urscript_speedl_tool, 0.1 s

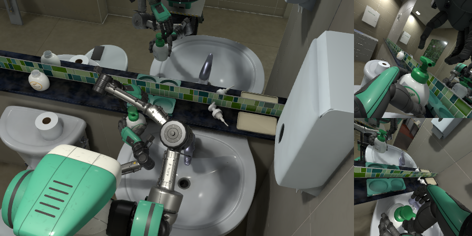R -164 1105 886, 0 100 0, 86 0 51, 61, tips 16 8 124, 21 83 125, 3 84 125, -13 82 122, -28 86 110. L -165 1228 890, 17 30 94, 94 25 -25, 78, tips 17 1 125, 19 -98 126, 3 -86 126, -13 -90 122, -28 -91 108. Base. Camera 2310, 1 80 59, 100 -1 0

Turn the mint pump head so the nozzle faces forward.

speedl(in_tool([-0.030, 0.132, -0.011, -0.09, -0.09, 0.00]), a=5) # right
rq_move(84) # right
set_thumb([0.000, 0.000, 0.000]) # right
set_index([0.000, 0.000, 0.000]) # right
set_middle([0.010, 0.004, 0.000]) # right
set_ring([0.000, 0.000, 0.000]) # right
set_little([0.000, 0.000, 0.000]) # right
speedl(in_tool([0.013, 0.011, 0.027, -0.12, 0.03, 0.04]), a=5) # left
rq_move(86) # left
set_thumb([0.000, 0.000, 0.000]) # left
set_index([0.000, 0.000, 0.000]) # left
set_middle([0.000, 0.000, 0.000]) # left
set_ring([0.000, 0.000, 0.000]) # left
set_little([0.000, 0.000, 0.000]) # left
set_base([0.000, 0.000, 0.00])
